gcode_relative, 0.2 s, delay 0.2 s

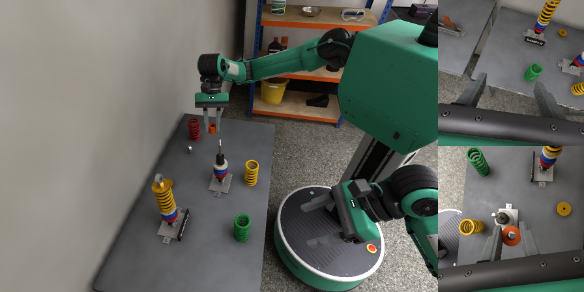R 555 -315 1030, 25 40 -88, 85 -52 1, 27. L 567 135 1076, 57 -43 -70, -61 -79 0, 76. Base. Camera 872 259 1584, -37 -61 -70, -85 53 -2

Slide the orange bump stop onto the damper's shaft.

T1 G91 G1 X-3.2 Y2.2 Z-0.1 A0.1 B0.3 C0.3 S17.0
